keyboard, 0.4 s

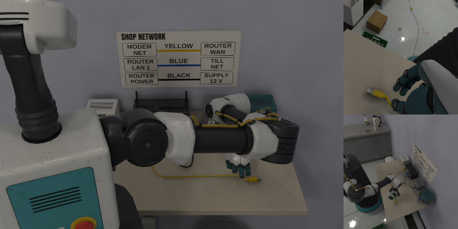R 220 933 976, 16 96 23, -11 24 -96, 12, tips 15 34 124, 23 61 126, 6 60 125, -10 40 66, -21 39 60. Base. Camera 994, -1 59 81, 100 2 0

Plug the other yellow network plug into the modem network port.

> d3 f1 x1
